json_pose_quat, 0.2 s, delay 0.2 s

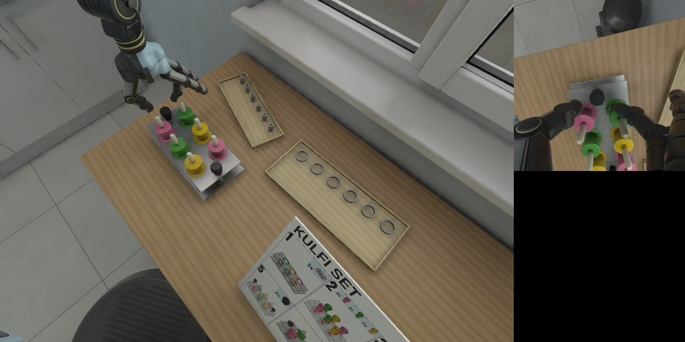R 714 -23 134, 0 0 -100, 68 -74 0, 50, tips 0 -39 176, 30 111 168, 0 34 178, -30 118 163. Base. Camera 304 -419 689, 42 13 -90, 26 -97 -2
{"arm": {"position": [0.714, -0.023, 0.134], "rotation": [0.002, -0.931, -0.364, -0.001], "gripper": 0.050, "thumb": [0.000, -0.039, 0.176], "index": [0.030, 0.111, 0.168], "middle": [0.000, 0.034, 0.178], "ring": [-0.030, 0.118, 0.163]}, "base": [0.000, 0.000, 0.000]}

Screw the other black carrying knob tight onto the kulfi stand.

{"arm": {"position": [0.700, -0.042, 0.227], "rotation": [0.002, -0.931, -0.364, 0.001], "gripper": 0.072, "thumb": [0.000, -0.050, 0.176], "index": [0.030, 0.123, 0.158], "middle": [0.000, 0.046, 0.178], "ring": [-0.030, 0.124, 0.157]}}
